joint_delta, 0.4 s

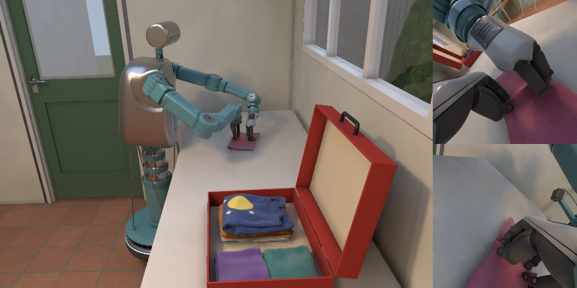R joints 63 33 -72 101 69 -56 -15, 463 -42 26, 0 0 -100, 26 97 0, 3, tips 16 41 122, 20 59 125, 4 58 125. L joints 82 -1 -89 43 112 -60 -74, 546 -63 25, 5 -2 -100, 26 97 0, 4, tips 17 -39 122, 20 -59 125, 5 -58 125. Torso joints 260. Base. Camera 293 -1876 749, 3 92 -38, 100 -5 -5

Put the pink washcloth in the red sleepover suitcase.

R537511522540529454525497t502519492i500483493m500493496 L545531497576502493568496t501481492i500517494m500506497 B500500500
